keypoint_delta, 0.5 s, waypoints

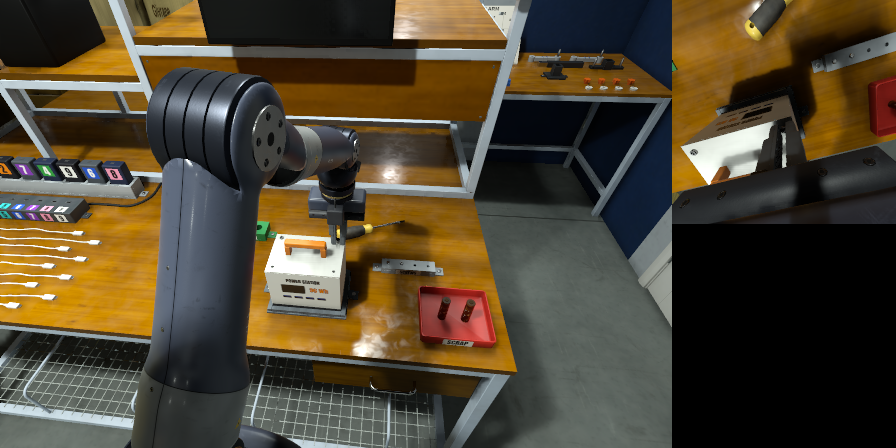R -9 561 555, 0 100 -2, 99 0 -12, 8. Base. Camera 710, -2 68 73, 100 3 0

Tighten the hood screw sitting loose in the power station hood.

R499500499499500468506501534 B500500500
